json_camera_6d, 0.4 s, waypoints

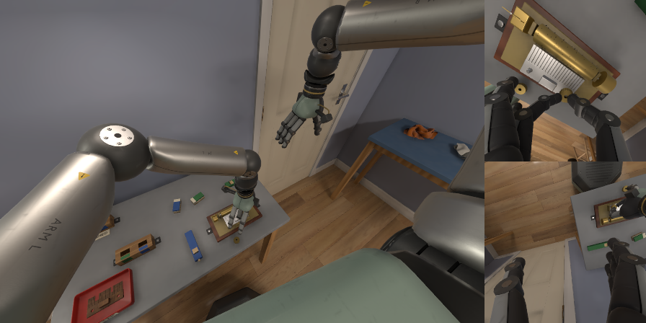R 205 -92 573, 0 70 71, -94 24 -24, 126, tips 0 -75 145, 23 74 147, 0 74 147, -23 74 147. L 10 210 674, 0 70 71, 48 -63 62, 7, tips 0 12 143, 23 -79 145, 0 -13 145, -23 -79 144. Base. Camera 695, 0 -70 -71
{"right": {"position": [0.205, -0.092, 0.573], "rotation": [0.335, 0.671, -0.661, -0.942, 0.239, -0.235], "gripper": 0.126, "thumb": [0.000, -0.075, 0.145], "index": [0.023, 0.074, 0.147], "middle": [0.000, 0.074, 0.147], "ring": [-0.023, 0.074, 0.147]}, "left": {"position": [0.010, 0.210, 0.674], "rotation": [-0.879, -0.343, 0.331, 0.477, -0.627, 0.616], "gripper": 0.007, "thumb": [0.000, 0.012, 0.143], "index": [0.023, -0.079, 0.145], "middle": [0.000, -0.013, 0.145], "ring": [-0.023, -0.079, 0.144]}, "base": [0.000, 0.000, 0.000]}

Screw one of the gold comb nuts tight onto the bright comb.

{"right": {"position": [0.205, -0.092, 0.573], "rotation": [0.336, 0.672, -0.660, -0.942, 0.239, -0.236], "gripper": 0.126, "thumb": [0.000, -0.075, 0.145], "index": [0.023, 0.074, 0.147], "middle": [0.000, 0.074, 0.147], "ring": [-0.023, 0.074, 0.147]}, "left": {"position": [0.011, 0.214, 0.676], "rotation": [-0.176, -0.700, 0.692, 0.984, -0.122, 0.127], "gripper": 0.000, "thumb": [0.000, 0.005, 0.140], "index": [0.023, -0.079, 0.145], "middle": [0.000, 0.001, 0.139], "ring": [-0.023, -0.078, 0.145]}, "base": [0.000, 0.000, 0.000]}
